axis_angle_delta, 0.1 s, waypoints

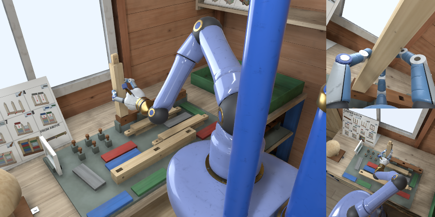R 636 17 991, 100 1 0, 1 -100 0, 47, tips 0 -29 148, 26 20 148, -27 20 148. Base. Camera -272 500 1519, 67 -52 -53, -63 -78 -3

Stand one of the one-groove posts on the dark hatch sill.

position: 0.0 0.0 -0.3; rotation: 0.53 0.29 0.80 0.7; gripper: 3.3; thumb: 0.0 2.4 -1.0; index: -0.8 -1.8 -0.5; middle: 0.8 -1.8 -0.5
base: 0.0 0.0 0.0
